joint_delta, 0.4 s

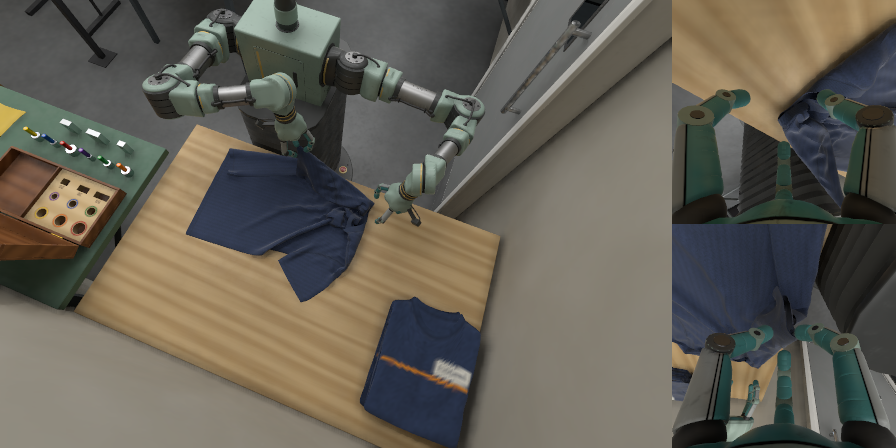R joints 105 -4 -80 113 -109 101 102, 288 137 964, 0 17 -99, -97 26 4, 30, tips 0 -23 147, 20 11 147, -20 12 146. L joints 102 92 -95 111 -110 107 -24, 348 467 883, 7 -24 -97, 98 -16 11, 85, tips 0 50 147, 44 -25 147, -44 -25 146. Torso joints 256. Base. Camera 774 414 1822, -32 -8 -94, -36 93 4

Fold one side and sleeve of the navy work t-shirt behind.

R499500499498500499498501i500500500m500500500 L506497511494495523489501t500500500i501500499m500500500 B500500500
